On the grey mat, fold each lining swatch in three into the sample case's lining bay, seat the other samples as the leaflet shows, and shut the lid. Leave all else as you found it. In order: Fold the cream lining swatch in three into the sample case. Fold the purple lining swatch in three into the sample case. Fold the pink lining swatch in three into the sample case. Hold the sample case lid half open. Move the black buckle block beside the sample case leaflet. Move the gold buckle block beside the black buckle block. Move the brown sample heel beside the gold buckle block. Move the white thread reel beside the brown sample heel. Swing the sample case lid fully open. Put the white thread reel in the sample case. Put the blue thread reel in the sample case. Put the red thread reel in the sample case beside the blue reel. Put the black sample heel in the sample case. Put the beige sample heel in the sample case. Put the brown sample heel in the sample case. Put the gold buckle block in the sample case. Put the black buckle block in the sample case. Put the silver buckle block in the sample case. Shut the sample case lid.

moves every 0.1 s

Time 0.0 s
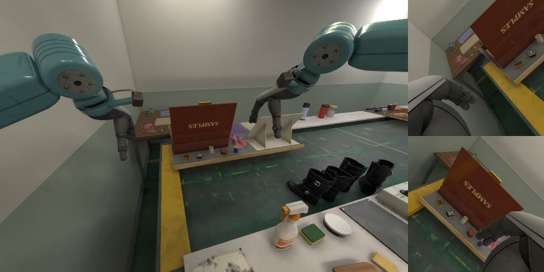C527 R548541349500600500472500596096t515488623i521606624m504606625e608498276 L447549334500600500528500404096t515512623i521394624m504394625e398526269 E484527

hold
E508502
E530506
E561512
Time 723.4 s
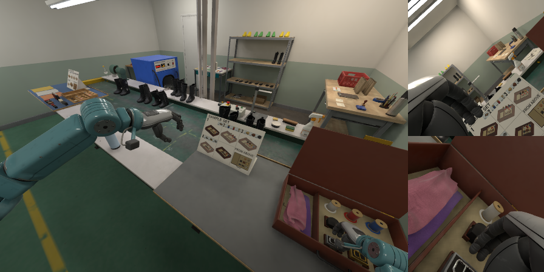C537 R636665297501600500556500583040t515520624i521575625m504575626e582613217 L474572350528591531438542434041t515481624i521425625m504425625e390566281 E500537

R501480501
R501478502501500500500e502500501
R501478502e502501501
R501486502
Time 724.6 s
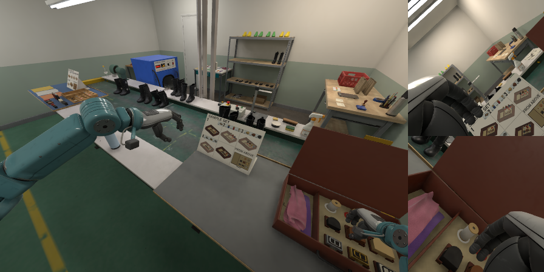C537 R638641300503600504556495583040t515519624i521575625m504575626e587612217 L474571350528591531438542434041t515481624i521425625m504425625e390566281 E500537

R506467509502500499500
R507465509502500499500
R508464510502500499500
R508464511502500499500
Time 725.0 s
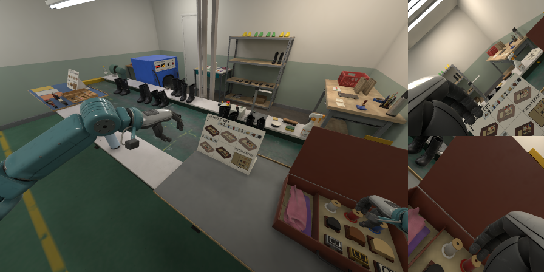C537 R641626304505600507556491582040t515519624i521575625m504575626e593610222 L474571350528591531438542434041t515481624i521425625m504425625e390566281 E500537

R508464512502500498500
R510463514503500498500
R511460516504500498500
R512459518504500498500
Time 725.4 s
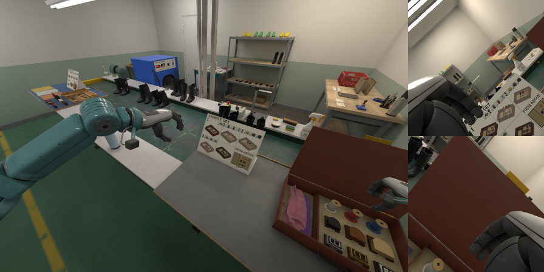C537 R645609311508599512556486582040t515519624i521575625m504575626e602606230 L474571350528591531438542434041t515481624i521425625m504425625e390566281 E500537

R513458520503500498500
R515459522503500497500
R516460524503500497500
R517464525504500498500
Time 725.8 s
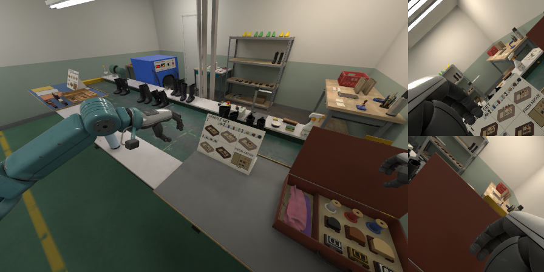C537 R652592321512598516555480581040t515519624i521575625m504575626e612597241 L474571350528591531438542434041t515481624i521425625m504425625e390566281 E500537

R518467526504500498500
R518472527504500497500
R519476527503500497500
R520479529503500498500
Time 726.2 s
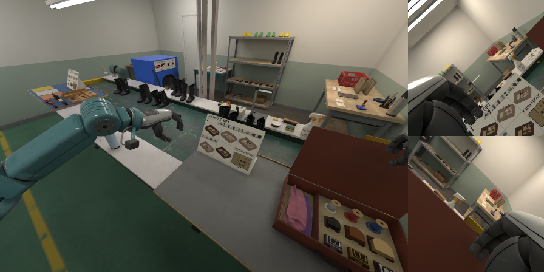C537 R660580333515597521554475580040t515519624i521575625m504575626e619587251 L474571350528591531438542434041t515481624i521425625m504425625e390566281 E500537

R521481531503500498500
R521484532503500498500
R521488531503500498500
R520494530503500498500
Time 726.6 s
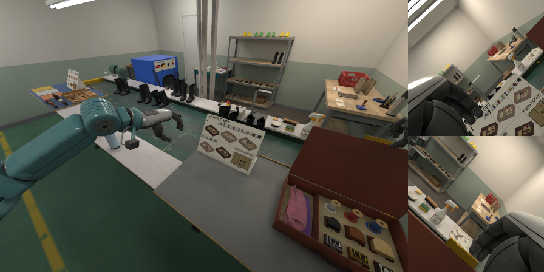C537 R670574346517596524554471579040t515519624i521575625m504575626e622576261 L474571350528591531438542434041t515481624i521425625m504425625e390566281 E500537

R519499528
R519504528
R518508527
R514510521
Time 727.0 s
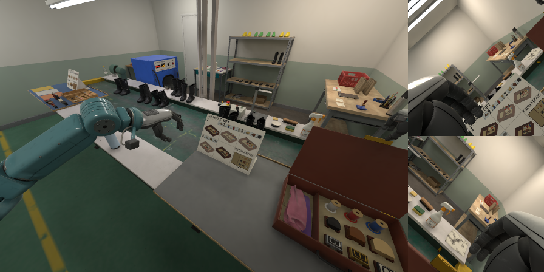C537 R678576357517595525554470579040t515519624i521575625m504575626e620567271 L474571350528591531438542434041t515481624i521425625m504425625e390566281 E500537

R508510514
R503507507
hold
hold
hold
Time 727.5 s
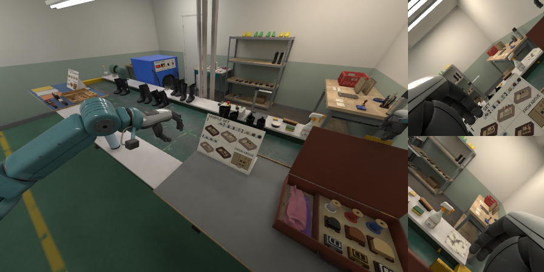C537 R679578360518595525554469579040t515519624i521575625m504575626e619565274 L474571350528591531438542434041t515481624i521425625m504425625e390566281 E500537

R500501501t500501500i500499500m500499500
R501504501501500500500t501506499i500496499m500497499
R501505501t500502500i500499500m500499500
R501506500t500500501m500499500
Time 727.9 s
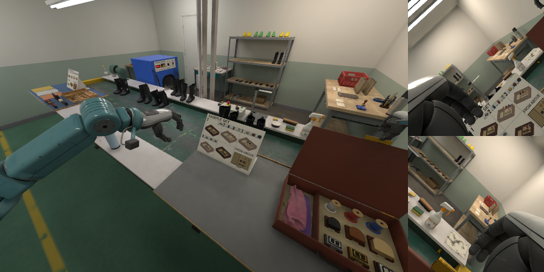C537 R680579360518595526554469578035t515522624i521573625m504573625e619566274 L474571350528591531438542434041t515481624i521425625m504425625e390566281 E500537

R500506500t500499500i501500500
R499506500t500506499i500495499m500497499
R499505500t500501500i500499500m500499500
R500506499t500505500i500498500m500498500
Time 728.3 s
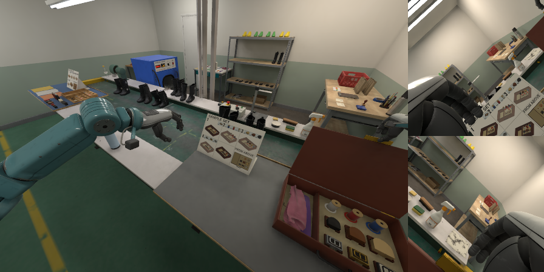C537 R679582360518595526554469578032t515524624i521571625m504571625e619567273 L474571350528591531438542434041t515481624i521425625m504425625e390566281 E500537

R500506499t500498501i500502501m500501501
R499505499i500500501m500500501
R499505499m500501500
R499506499t500499500i500499500m500499500
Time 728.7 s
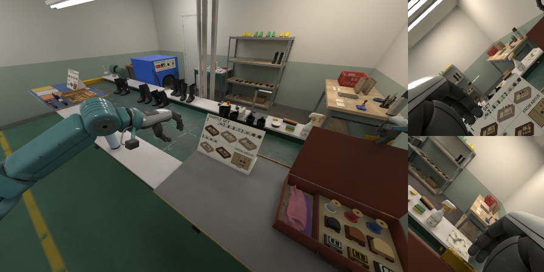C537 R679584360518595526554469578033t515523624i521571626m504572626e619569272 L474571350528591531438542434041t515481624i521425625m504425625e390566281 E500537

R499505498
R498505498
R499506498
R499506498
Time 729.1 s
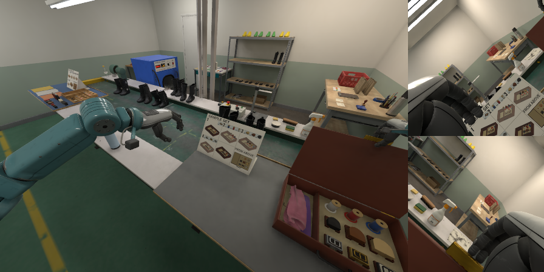C537 R679587359518595526554469578033t515523624i521571626m504571626e619571271 L474571350528591531438542434041t515481624i521425625m504425625e390566281 E500537

hold
hold
hold
R499502500t500502500i500498500m500499500
R499505499t500506499i500496499m500497499
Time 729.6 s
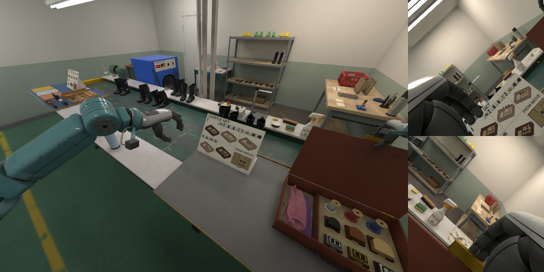C537 R678587359518595526554469578032t515523624i521570626m504570626e619572270 L474571350528591531438542434041t515481624i521425625m504425625e390566281 E500537

R499506499t500504500i500496500m500496500
R499506499i500497499m500498499
R498503497i500499500m500498500
R496500495t500502500i500499500
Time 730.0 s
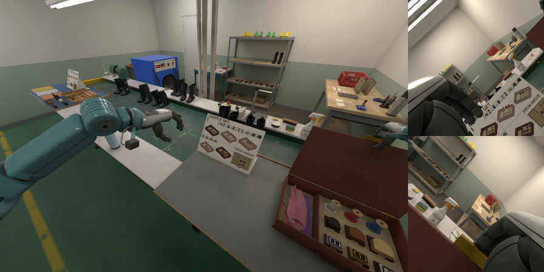C537 R678590358518595526554469578024t515527624i521566625m504567625e619574269 L474571350528591531438542434041t515481624i521425625m504425625e390566281 E500537

R496498494t500506499i500497500m500498500
R495498493t499500500i500500501m500499500
R494498491t500498500
R493498490i500501500m500501500
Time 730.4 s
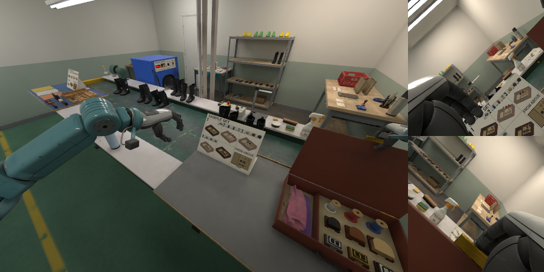C537 R676589355518595526554468578022t515529624i521566626m504566625e619576266 L474571350528591531438542434041t515481624i521425625m504425625e390566281 E500537

R493498490501500500500
R493498489
R492498488501500499500
R491498487m500499500
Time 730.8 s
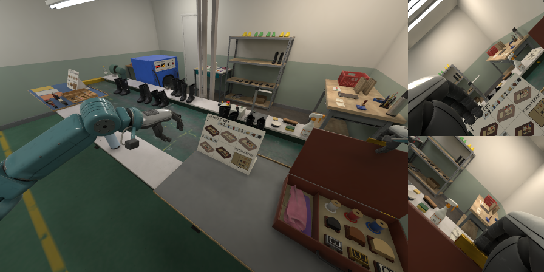C537 R672588350519594527553467578025t515527624i521567626m504567625e620581260 L474571350528591531438542434041t515481624i521425625m504425625e390566281 E500537

R490499486
R490499485501500500500
R490500485502500501500
R490500484502500502500
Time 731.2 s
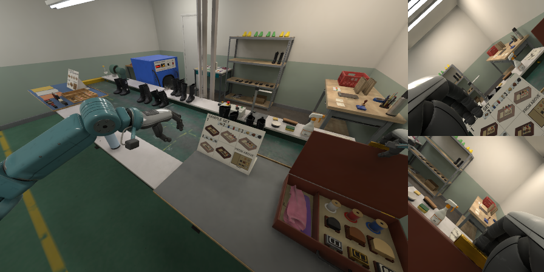C537 R668587344519594529553465577024t515527624i521567625m504567625e619585254 L474571350528591531438542434041t515481624i521425625m504425625e390566281 E500537

R489501483502500502500
R488502482502500502500
R488503482503499501500
R488503481503499501500
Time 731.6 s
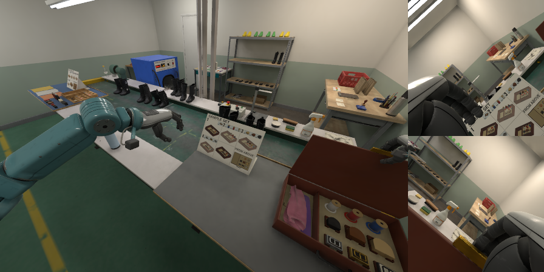C537 R663588336516593533554464576024t515527624i521567625m504567625e617591247 L474571350528591531438542434041t515481624i521425625m504425625e390566281 E500537

R487504481504499501500
R487505480504499501500
R487506480504499500500
R487507480505498500500
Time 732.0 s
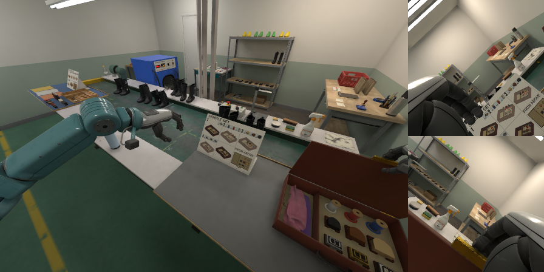C537 R657590328515591539553459574024t515527624i521567625m504566625e612598238 L474571350528591531438542434041t515481624i521425625m504425625e390566281 E500537

R486509480505498500500
R486510479504498500500
R487510480505498500500
R487511480505498500500
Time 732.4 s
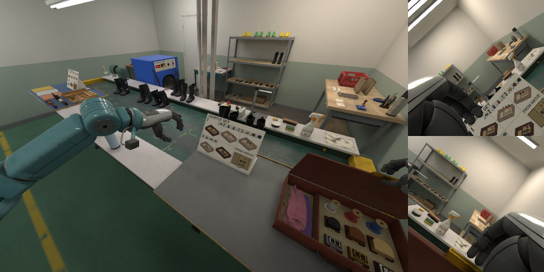C537 R651594319514588546550453573025t515527624i521567625m504566625e603605229 L474571350528591531438542434041t515481624i521425625m504425625e390566281 E500537

R487513480505498499500t500501500
R487514481506497498500
R487515481507497498500
R488515482507497498500e471508476
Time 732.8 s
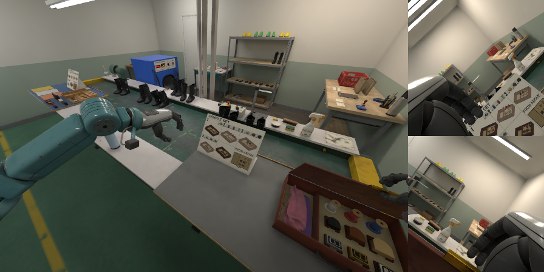C537 R646599311514583555547446570025t515526624i521567625m504566625e592610217 L474571350528591531438542434041t515481624i521425625m504425625e390566281 E500537

R488516482506497498500e473505476
R488517483506498498500t500502500e476501473
R489518484506498498500e482495467
R489518484506498497500e489488463
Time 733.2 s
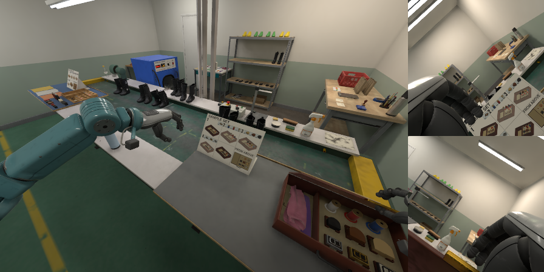C537 R641606304515577563542438566025t515527625i521567625m504566625e582610205 L474572350528591531438542434041t515481624i521425625m504425625e390566281 E500537

R490519485505499496500t500502500e494484462
R490520486505499496500e500480462
R490519487505499496500e509474463
R491519488505499496500e523465464
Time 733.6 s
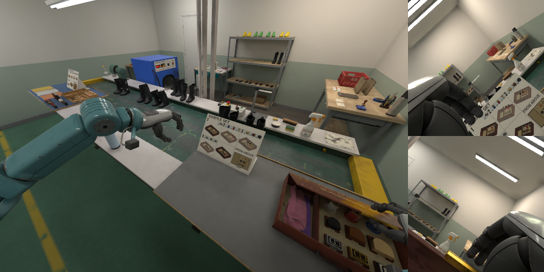C537 R636615298518571568537431562025t515527625i521567625m504566625e582602189 L474572350528591531438542434041t515481624i521425625m504425625e390566281 E500537

R492519489505499496500
R493520489505500497500t501502499
R494520489505500497500t501503499
R494519490505500496500
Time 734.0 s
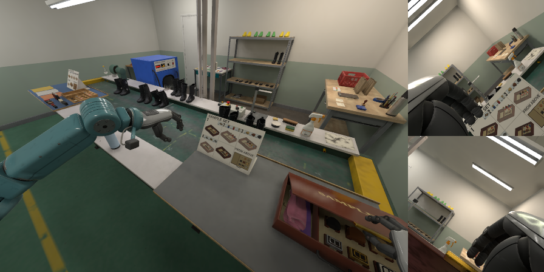C537 R633623293521565573533425557024t515527624i521567625m504566625e597585180 L474571350528591531438542434041t515481624i521425625m504425625e390566281 E500537

R494518491505500496500
R494518492504500496500
R495517493504500496500t500502500
R495517494504500496500
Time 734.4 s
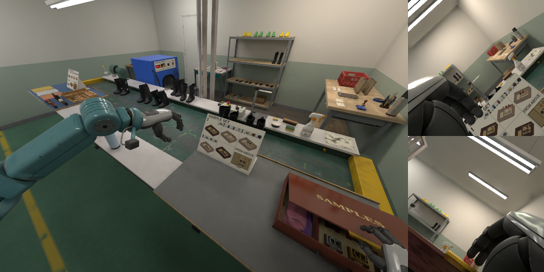C537 R631631289525558577528419551024t516527624i521567625m504566625e599585181 L474571350528591531438542434041t515481624i521425625m504425625e390566281 E500537

R495517494504499497500
R495516494504499497500
R496515495503500497500
R497515496503500497500
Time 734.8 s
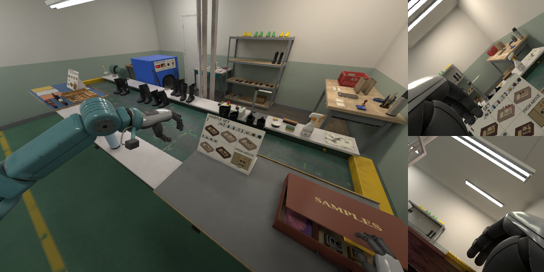C537 R629638287527552581524415547024t515527625i521567625m504566625e599588184 L474571350528591531438542434041t515481624i521425625m504425625e390566281 E500537

R497514496503500498500
R498512497502500498500t500502499
R498511497502500498500
R498510498502500498500
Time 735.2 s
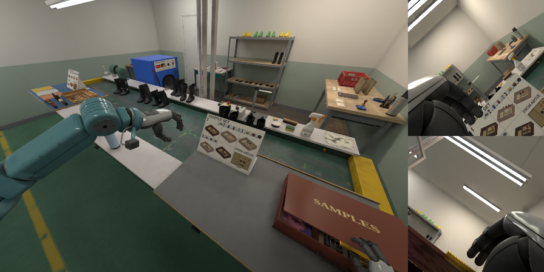C537 R628643286529548583521412543024t515527624i521567625m504566625e598592187 L474571350528591531438542434041t515481624i521425625m504425625e390566281 E500537

R499509498
R499507499501500499500
R499504499
hold
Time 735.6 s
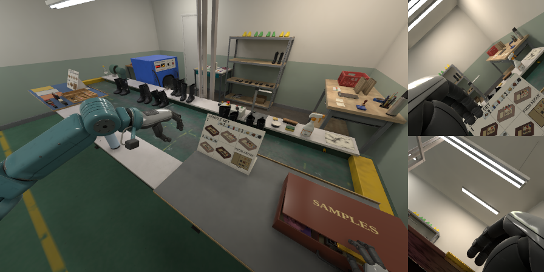C537 R627647285530546584520411542024t515527624i521567625m504566625e597594189 L474571350528591531438542434041t515481624i521425625m504425625e390566281 E500537

Rt500502500
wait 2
R499501499
R499504498
R499505498
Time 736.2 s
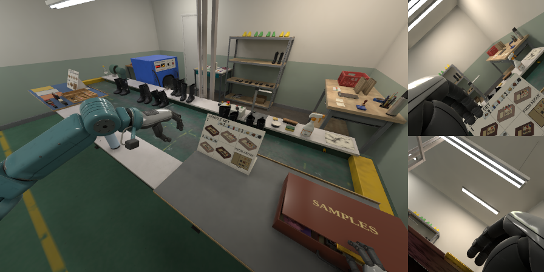C537 R627648284530546584520411542024t515527624i521567625m504566625e597594189 L474571350528591531438542434041t515481624i521425625m504425625e390566281 E500537

R499505498t500503500
R498505498
R498505498
R499505498
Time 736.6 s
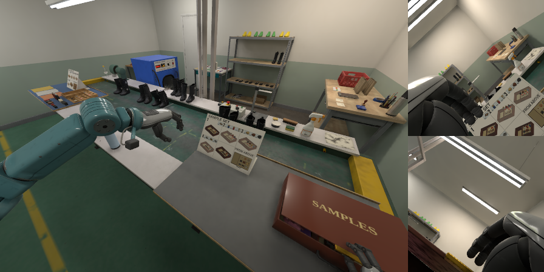C537 R626650284530546584519411542024t515528625i521567625m504566625e596595190 L474571350528591531438542434041t515481624i521425625m504425625e390566281 E500537

R499505498t500502499
R499505498
R499506498
R499505498
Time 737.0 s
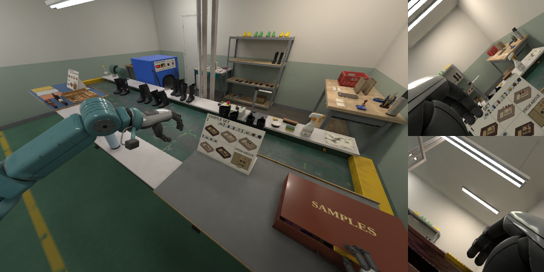C537 R626652283530546584520411542024t515528624i521567625m504566625e596597191 L474571350528591531438542434041t515481624i521425625m504425625e390566281 E500537

R499505499
R499506499
R499506499
R500505499
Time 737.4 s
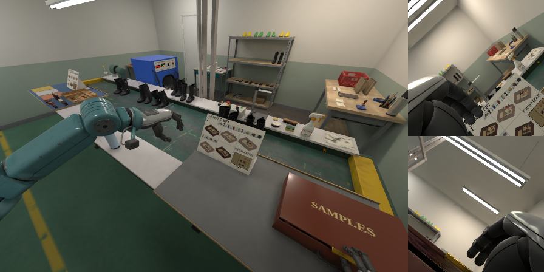C537 R626655283530546584520411542024t515528624i521567625m504566625e595598193 L474571350528591531438542434041t515481624i521425625m504425625e390566281 E500537

R500505500
R500505500t501501500
R500505500
R500504500
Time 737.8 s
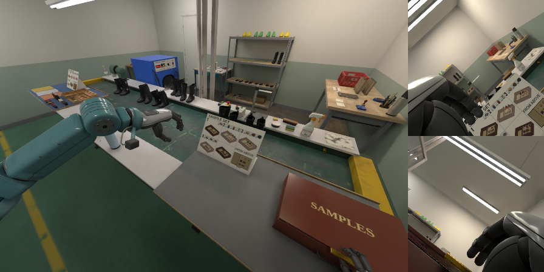C537 R626657283530546584520411542024t515527624i521567625m504566625e595599194 L474571350528591531438542434041t515481624i521425625m504425625e390566281 E500537

R500504500
R500503500
R500503500
R500503500t500502499
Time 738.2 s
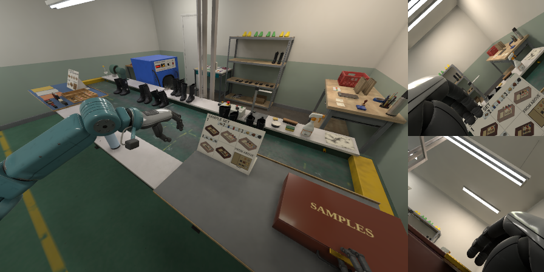C537 R626659283530546584520411542024t515527625i521567625m504566625e594600196 L474571350528591531438542434041t515481624i521425625m504425625e390566281 E500537

R500504500
R499504500
R499505500
R500505500t500500501
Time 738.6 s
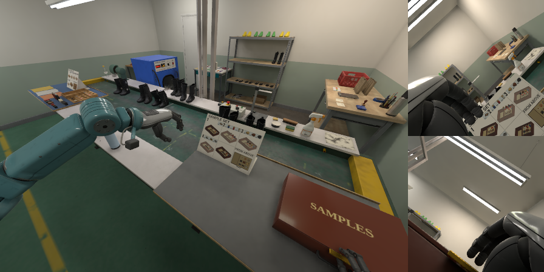C537 R626661283530546584519411542023t515529624i521567625m504566625e594601197 L474571350528591531438542434041t515481624i521425625m504425625e390566281 E500537

R500504500t500499501
R500503500
hold
hold
hold
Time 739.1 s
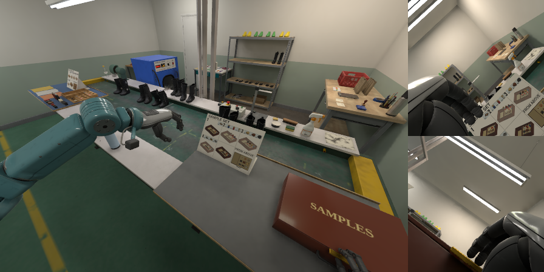C537 R626661283530546584520411542024t515528625i521567625m504566625e594602198 L474571350528591531438542434041t515481624i521425625m504425625e390566281 E500537

R499500496 Lt500502500i500498500m500498500
R497500493t500499500m500501500 Lt500503500i500497500m500497500
R496500490 Lt500504500i500496500m500497500
R495499490 Li500498500
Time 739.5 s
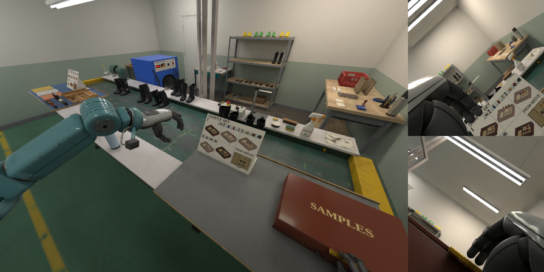C537 R624661279530546584520411542025t515527625i521567625m504567625e593602196 L474571350528591531438542434047t515484624i521422625m504422625e390566281 E500537

R495498489 Lt500504500i500496500m500496500
R495498489t500498500i500502500m500502500 Li500498500m500498500
R495496489499500500500e502492491 Lt500505500i500495500m500495500
R496494488498500500500t500498500i500502500 Lt500502500i500498500m500498500
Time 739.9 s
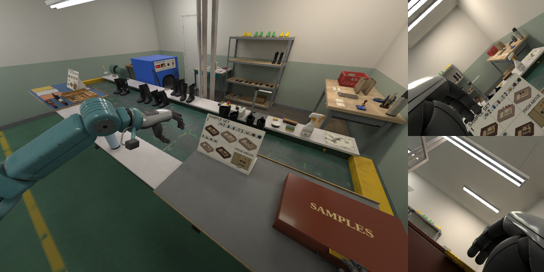C537 R622660275530547583520412543028t515525625i521568625m504569625e593600193 L474572350528591531438542434056t515488624i521418625m504418625e390566281 E500537

R496489488496499500500t500495500i500505500m500504500 Lt500506500i500494500m500493500
R496483489495499500500t500498500i500502500m500502500 Lt500502500i500498500m500498500
R497478490494500500500t500493500i500507500m500507500 Lt500507500i500494500m500494500
R497476491494500500500t500498500i500501500m500502500 Lt500502500i500498500m500499500
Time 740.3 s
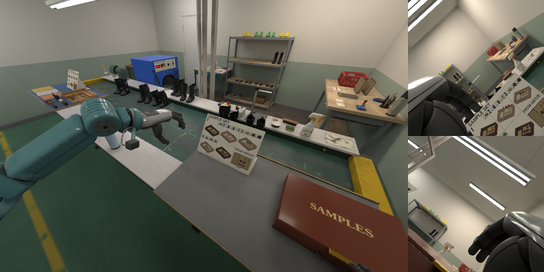C537 R621653270529554579520416550038t515520625i521573625m504574625e594591183 L474572350528591531438542434066t515493624i521413625m504413625e390566281 E500537

R497475492494499501500t500494500i500506500m500506500 Lt500507500i500493500m500494500
R498476493494499502500t500499500i500501500m500501500 Lt500502500i500498500m500498500
R499476493494500502500t500493500i500507500m500506500 Lt500507500i500494500m500493500
R497475495495500502500t500498500i500501500m500501500e493477481 Lt500502500i500498500m500498500
